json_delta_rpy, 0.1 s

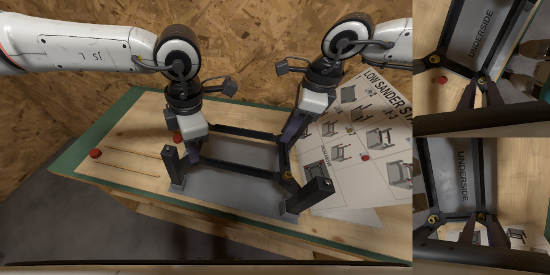R 449 -243 158, 0 0 -100, 90 -43 0, 27. L 381 39 157, 0 0 -100, -94 -34 0, 27. Base. Head 0 50. Camera 147 0 505, 64 0 -77, 0 -100 0

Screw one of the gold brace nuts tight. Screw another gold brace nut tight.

{"right": {"rotation": {"roll": 0.0, "pitch": 0.0, "yaw": 12.5}, "grip": 0.22}, "left": {"rotation": {"roll": 0.1, "pitch": 0.2, "yaw": 12.6}}}
